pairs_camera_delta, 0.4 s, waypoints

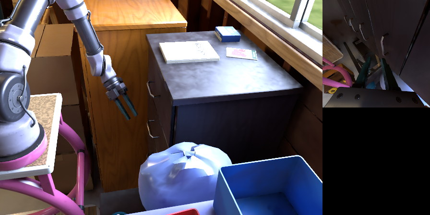R -127 33 1190, 51 85 14, 81 -41 -43, 30. Camera 903, 3 -80 -60

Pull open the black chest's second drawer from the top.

position x=+6 y=+9 z=-6 rotation rx=-10.1 ry=+2.6 rz=-16.5
